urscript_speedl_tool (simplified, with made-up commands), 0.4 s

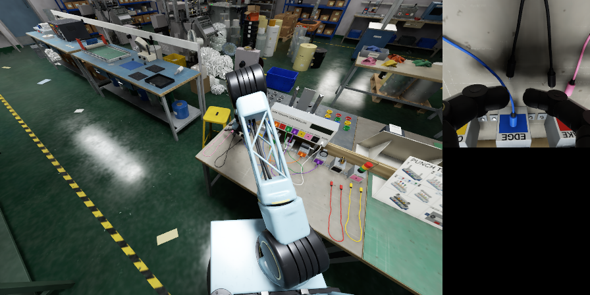R 152 830 843, 10 97 23, -80 -6 60, 14, tips 0 -20 158, 30 125 157, 0 18 160, -30 125 157. Base. Camera 901, 0 76 65, 100 0 0

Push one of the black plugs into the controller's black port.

speedl(in_tool([0.036, -0.005, -0.005, 0.02, 0.05, 0.07]), a=5)
rq_move(231)
set_thumb([0.000, 0.000, 0.000])
set_index([0.000, 0.000, 0.000])
set_middle([0.000, 0.000, 0.000])
set_ring([0.000, 0.000, 0.000])
set_base([0.000, 0.000, 0.000])
